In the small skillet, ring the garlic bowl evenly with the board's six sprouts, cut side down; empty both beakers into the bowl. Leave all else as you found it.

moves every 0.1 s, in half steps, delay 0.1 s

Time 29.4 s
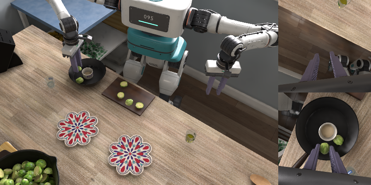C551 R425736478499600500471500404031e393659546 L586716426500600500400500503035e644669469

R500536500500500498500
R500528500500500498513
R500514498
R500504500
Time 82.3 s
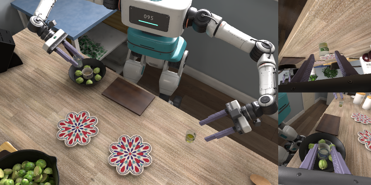C551 R432722478576557470463500407042e392678573 L571729384419557488514500401066e642688465

R535518530527486505500
R515520515534510507500
R503516505532520508500e501488494
R498512500526520507500
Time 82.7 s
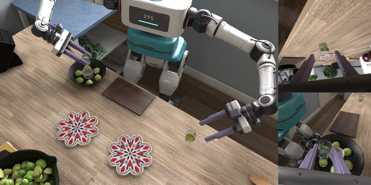C551 R440726485577563490474517405042e390676567 L571729384419557488514500401066e642688465

R498508500517514505500
R498504500511508502500
R500502498504504501500
hold
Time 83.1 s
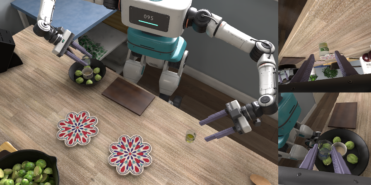C551 R439728485574567492463530412042e390674566 L571729384419557488514500401066e642688465

R500500500
hold
hold
R500500500506506501500
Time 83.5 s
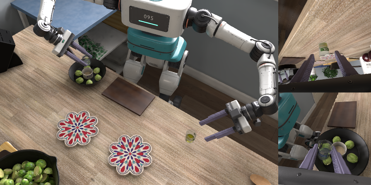C551 R439728485573567491462530412042e390674566 L571729384419557488514500401066e642688465

R502502502513512504500
R504504501522520508500
R505506503531530510500
R505504503535536511500
